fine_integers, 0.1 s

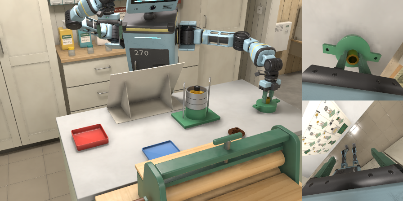R 402 -160 398, 0 0 -100, 0 -100 0, 110. L 392 722 57, 1 1 -100, -56 83 0, 32. Base. Camera 1927 348 794, -88 -16 -45, -18 98 -2
40231,-15996,39758,-31382,40,-6,11000,39155,72184,5669,-9196,29947,43,3179,0,0,0

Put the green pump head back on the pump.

40230,-15999,39757,-31382,40,-6,11000,39156,72183,8169,-9203,29941,53,0,7,-17,-6
